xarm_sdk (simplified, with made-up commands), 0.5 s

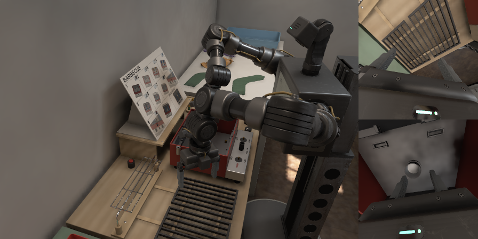R 422 5 107, 1 0 -100, -17 -99 0, 58. L 451 389 193, 0 0 -100, -87 -50 0, 110. Base. Camera 446 1085 859, 8 -84 -53, -99 -11 2
right.set_servo_cartesian([421.7, 4.6, 106.9, 179.9, -0.4, -9.5])
right.set_gripper_position(448)
left.set_servo_cartesian([450.7, 389.1, 192.8, 179.9, 0.1, -60.2])
left.set_gripper_position(850)
base.move(0.0, 0.0, 0.0)

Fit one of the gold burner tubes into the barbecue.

right.set_servo_cartesian([400.1, -94.5, 171.6, 180.1, -0.1, -51.7])
right.set_gripper_position(402)
left.set_servo_cartesian([450.7, 388.3, 193.2, 179.9, 0.1, -60.2])
base.move(-0.1, 0.0, 0.0)
